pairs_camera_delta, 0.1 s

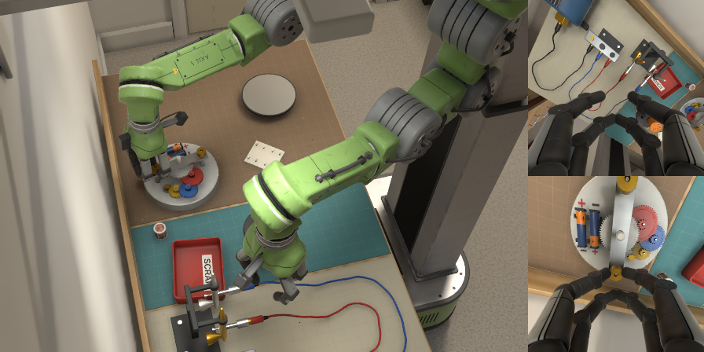R -241 -13 1529, -8 59 80, 54 70 -47, 12, tips 19 -13 145, 18 15 146, -18 4 146, -18 -5 146. L 16 165 1184, -1 55 83, -78 -53 34, 30, tips 19 23 146, 18 -23 146, -18 -5 145, -18 5 145. Base. Camera 1347, 1 -56 -83

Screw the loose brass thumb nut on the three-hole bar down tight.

R: position x=-2 y=+0 z=-1 rotation rx=-0.1 ry=+1.3 rz=+2.7 grip=-12 thumb thumb_x=+0 thumb_y=+29 thumb_z=-18 index index_x=+0 index_y=-42 index_z=-29 middle middle_x=+0 middle_y=-41 middle_z=-34 ring ring_x=+0 ring_y=+41 ring_z=-34 | L: position x=-1 y=+0 z=+0 grip=+1 thumb thumb_x=+0 thumb_y=+0 thumb_z=+0 index index_x=+0 index_y=+0 index_z=+0 middle middle_x=+0 middle_y=+26 middle_z=-16 ring ring_x=+0 ring_y=-26 ring_z=-16 | base forward=+0 left=+0 turn_left=+0.0
